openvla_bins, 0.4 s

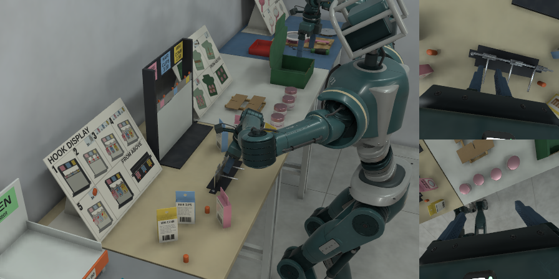R 382 -359 2053, -6 84 54, 53 -43 73, 110. L 64 91 1735, -32 74 59, 37 -48 80, 26. Base. Camera 1056, 1 -86 -52

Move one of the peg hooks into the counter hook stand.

128 128 128 128 128 128 255 120 151 140 128 129 128 59 128 128 128
